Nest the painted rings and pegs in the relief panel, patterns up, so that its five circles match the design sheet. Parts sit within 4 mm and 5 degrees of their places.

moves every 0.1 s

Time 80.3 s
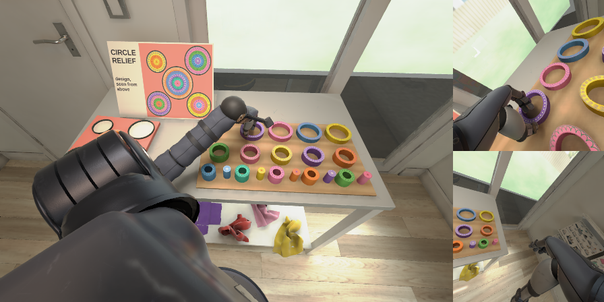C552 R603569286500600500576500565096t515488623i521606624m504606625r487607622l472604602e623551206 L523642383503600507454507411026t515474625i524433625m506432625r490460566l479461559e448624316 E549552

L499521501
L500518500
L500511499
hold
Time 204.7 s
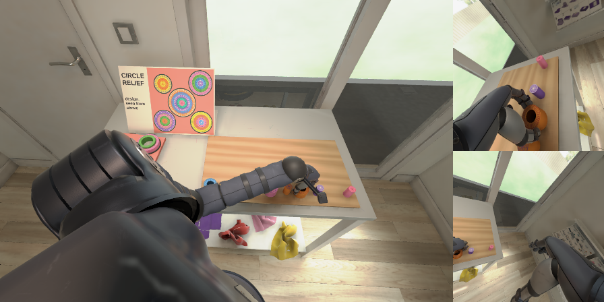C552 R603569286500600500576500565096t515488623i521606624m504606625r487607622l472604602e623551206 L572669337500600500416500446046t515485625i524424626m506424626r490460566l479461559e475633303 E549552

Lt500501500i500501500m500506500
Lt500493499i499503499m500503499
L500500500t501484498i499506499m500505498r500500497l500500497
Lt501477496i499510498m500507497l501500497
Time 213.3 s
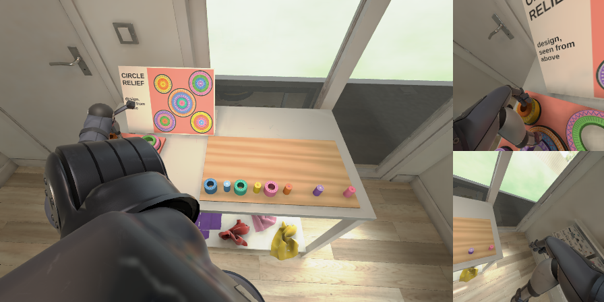C552 R603569286500600500576500565096t515488623i521606624m504606625r487607622l472604602e624551206 L388660394499600501566501425063t515492625i524415625m507414626r490459566l478460558e414615294 E549552

L554501482500509499500e507511476
L554501482500509499500l501501501
L554500481499510499500
L554500481499511499500
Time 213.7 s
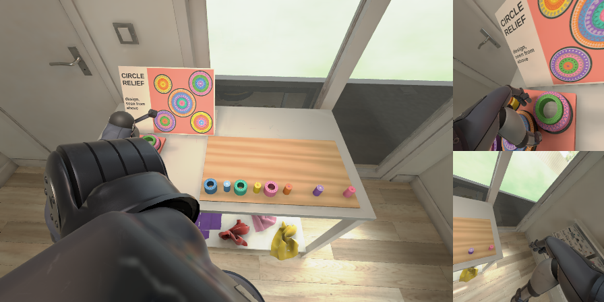C552 R603569286500600500576500565096t515488623i521606624m504606625r487607622l472604602e624551206 L411660386499600500556501417063t515492625i524415625m507414626r490460566l479461560e418619284 E549552

L553500481500511499500
L552501480500512499500
L552501480500513500500e504504485
L552500480499513500500e503502488
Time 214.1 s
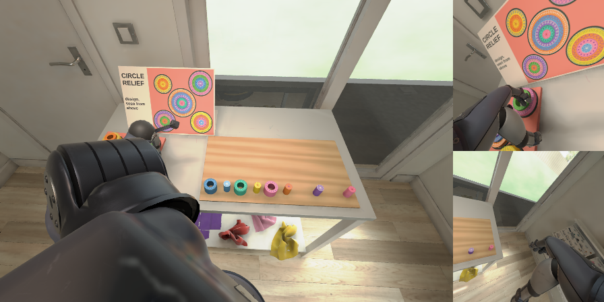C552 R603569286500600500576500565096t515488623i521606624m504606625r487607622l472604602e623551206 L433660377499600501540501408063t515492625i524415625m507414626r490460566l479461560e421622277 E549552

L552500479499514499500e504503489
L552500479500515499500e505503490
L552501478500516499500e504503492
L551500478500517500500e503502495
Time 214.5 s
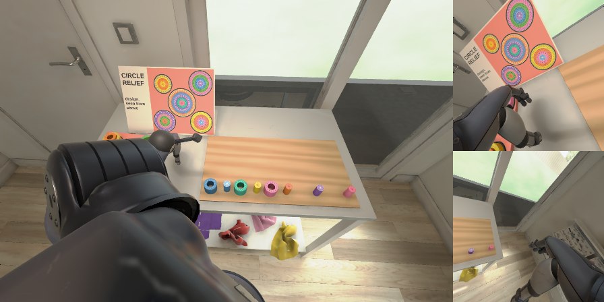C552 R603569286500600500576500565096t515488623i521606624m504606625r487607622l472604602e623551206 L456660368500600501519501402063t515492625i524415625m507414626r490460566l479461560e423623273 E549552

L551500477499517500500e503501497
L550500477499518499500e503501500
L549500478500519499500e503502502
L548500478500519499500e503503505
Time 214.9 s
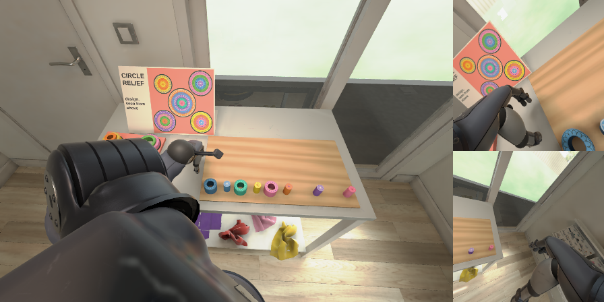C552 R603569286500600500576500565096t515488623i521606624m504606625r487607622l472604602e623551206 L477660358500600500493500400063t515492625i524415625m507414626r490460566l479461560e424624272 E549552

L546500479500519499500e503502508
L544500479499519500500e504502510
L543500479499519500500e505503512
L542500479500519499500e506504513
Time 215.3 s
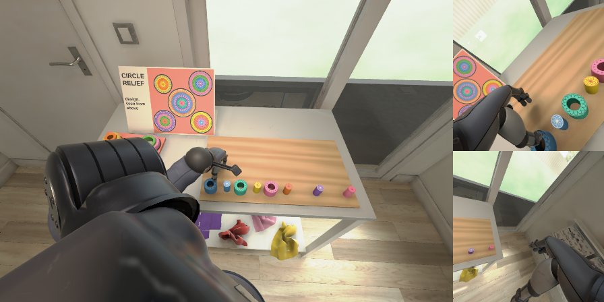C552 R603569286500600500576500565096t515488623i521606624m504606625r487607622l472604602e624551206 L497660349499600500465500406063t515492625i524415625m507414626r490460566l479461560e426626276 E549552

L539500480500518499500e507504513
L536500482500516499500e509504513
L529502485499512500500e508503511
L521503489499509500500e507503508
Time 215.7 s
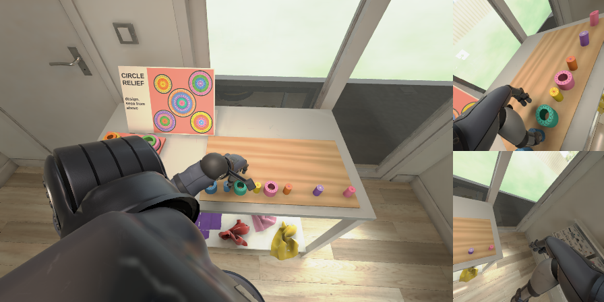C552 R603569286500600500576500565096t515488623i521606624m504606625r487607622l472604602e623551206 L511660342500600500446500416063t515492625i524415625m507414626r490460566l479461560e430627282 E549552

L511502494500505499500
hold
hold
L500500500500500500500
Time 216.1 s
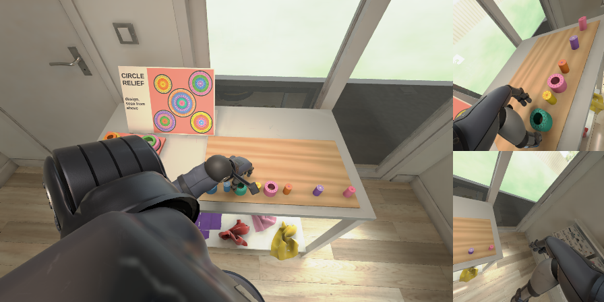C552 R603569286500600500576500565096t515488623i521606624m504606625r487607622l472604602e624551206 L515661340500600500441500419063t515492625i524415625m507414626r490460566l479461560e431628282 E549552

L500501500
L500508500
L500516500
L500520499
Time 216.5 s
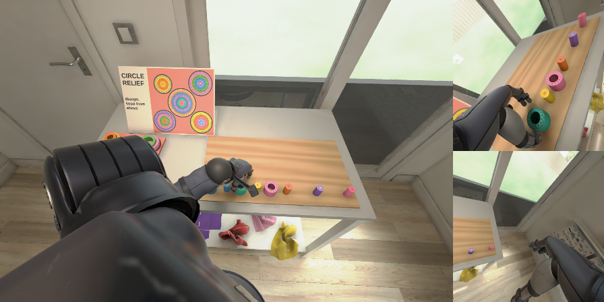C552 R603569286500600500576500565096t515488623i521606624m504606625r487607622l472604602e623551205 L515666340500600500441500419063t515492625i524415625m507414626r490460566l479461560e430628281 E549552

L500518499
L500511500
hold
hold
Lt500497500i500504500m500504500
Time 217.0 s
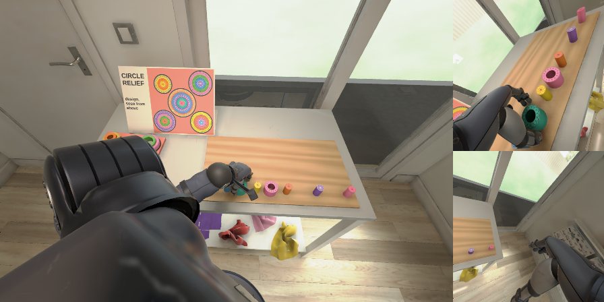C552 R603569286500600500576500565096t515488623i521606624m504606625r487607622l472604602e623551205 L515670340500600500441500419063t515492625i524415625m507414626r490460566l479461560e431628280 E549552

Lt500496500i500505500m500505500
Li500505500m500505500
Lt500496500i500505500m500506500
Lt500496500i500505500m500506500
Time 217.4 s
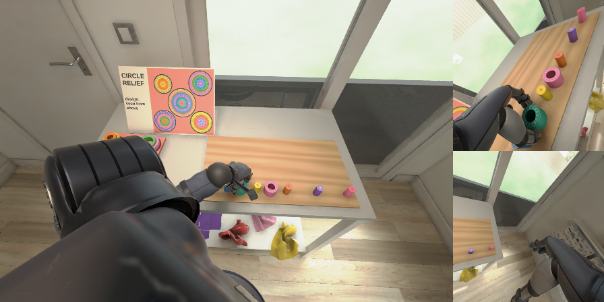C552 R603569286500600500576500565096t515488623i521606624m504606625r487607622l472604602e623551205 L515670340500600500441500419051t515487625i524422626m507422626r490460566l479461560e431628280 E549552

Lt500496500i500505500m500506500
Lt500496500i500505500m500506500
Lt500501500i500506500m500506500
Lt500496499i499502499m500502499
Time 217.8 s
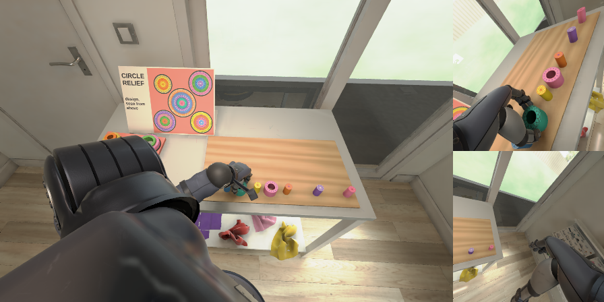C552 R603569286500600500576500565096t515488623i521606624m504606625r487607622l472604602e623551206 L515670340500600500441500419045t515487625i524427626m507427626r490460566l479461560e431628280 E549552

Lt501487498i499504499m500504498r500500498l500500498
Lt501478496i499506498m499506497r500500497
Lt501478496i499509498m499509497l501500497
Lt501479496i499511498m500511497r500500497
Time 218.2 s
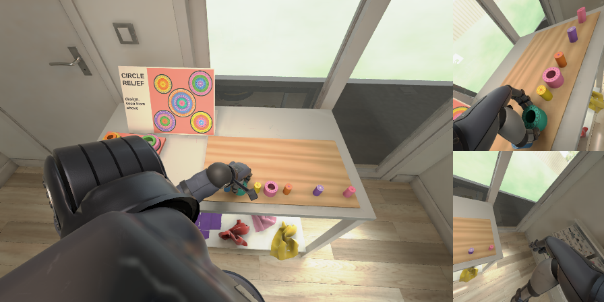C552 R603569286500600500576500565096t515488623i521606624m504606625r487607622l472604602e623551205 L515670340500600500441500419043t515484624i524426625m506426625r490460563l479461557e431628280 E549552

L500499500m500511497r500500497l501499497
L500497500r500500497
L500488500r500500497l500500498
L500478500r500500497l500500498
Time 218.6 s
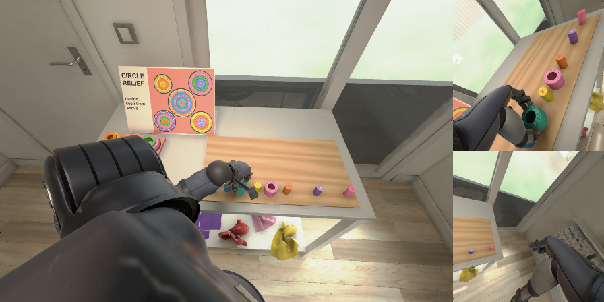C552 R603569286500600500576500565096t515488623i521606624m504606625r487607622l472604602e623551205 L515666340500600500441500419042t515484624i524427625m506427625r491460560l479461554e431628280 E549552

L500468500
L500464500r499499498l500499498
L500476499
hold
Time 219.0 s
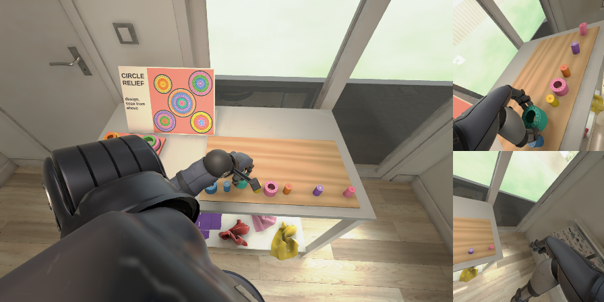C552 R603569286500600500576500565096t515488623i521606624m504606625r487607622l472604602e623551205 L515655339500600500441500419042t515484624i524427625m506427625r490459558l479460552e431628284 E549552

L500499500r500499499l500499499
hold
L497500501
L487500507500496500500r500499499l500499499
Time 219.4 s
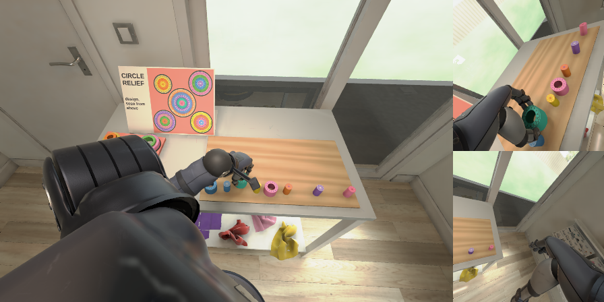C552 R603569286500600500576500565096t515488623i521606624m504606625r487607622l472604602e623551205 L514655340500600500441500419042t515484624i524427625m506427625r490458557l478459551e431628284 E549552

L475499514500491500500
L462498520500487500500
L453499523500484500500
L449500524500483500500
